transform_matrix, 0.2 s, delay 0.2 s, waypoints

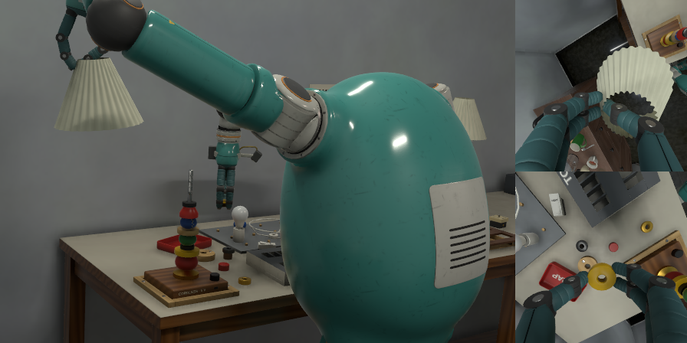R 454 -30 165, 0 0 -100, -74 67 0, 29, tips 0 -24 145, 12 22 146, -12 23 147. L 391 424 502, 13 17 -98, -61 -76 -21, 0, tips 0 9 145, 12 -6 146, -12 -6 146. Base. Camera -885 1181 601, 70 -69 -19, -69 -72 7
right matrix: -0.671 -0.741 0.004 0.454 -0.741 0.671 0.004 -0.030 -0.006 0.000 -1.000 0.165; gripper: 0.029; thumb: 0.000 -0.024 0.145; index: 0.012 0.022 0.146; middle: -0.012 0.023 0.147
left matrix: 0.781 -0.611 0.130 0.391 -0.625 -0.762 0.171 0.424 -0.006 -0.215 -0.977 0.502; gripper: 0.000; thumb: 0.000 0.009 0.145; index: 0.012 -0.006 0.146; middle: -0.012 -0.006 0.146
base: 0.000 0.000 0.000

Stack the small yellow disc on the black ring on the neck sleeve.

right matrix: -0.823 -0.568 0.011 0.476 -0.568 0.823 0.003 -0.073 -0.011 -0.004 -1.000 0.091; gripper: 0.015; thumb: 0.000 -0.016 0.143; index: 0.012 0.016 0.145; middle: -0.012 0.015 0.145
left matrix: 0.777 -0.615 0.132 0.391 -0.629 -0.758 0.174 0.423 -0.007 -0.218 -0.976 0.502; thumb: 0.000 0.002 0.142; index: 0.012 0.000 0.144; middle: -0.012 0.000 0.144
